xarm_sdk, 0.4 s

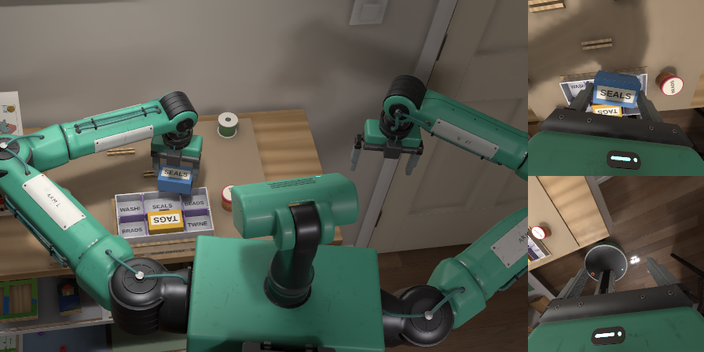R 452 -217 304, 0 0 -100, 0 -100 0, 110. L 537 229 116, 0 0 -100, -8 -100 0, 79. Base. Camera -623 136 1570, 63 -6 -78, 3 -99 10
right.set_servo_cartesian([451.6, -216.9, 303.8, -180.0, 0.2, 0.0])
right.set_gripper_position(850)
left.set_servo_cartesian([536.8, 228.7, 116.2, -179.8, 0.3, -4.7])
left.set_gripper_position(611)
base.move(0.0, 0.0, 0.0)

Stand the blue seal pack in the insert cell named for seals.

right.set_servo_cartesian([451.6, -216.9, 303.8, -180.0, 0.1, 0.0])
left.set_servo_cartesian([508.1, 254.3, 113.1, -179.8, 0.2, 10.2])
left.set_gripper_position(595)
base.move(0.0, -0.1, 0.0)
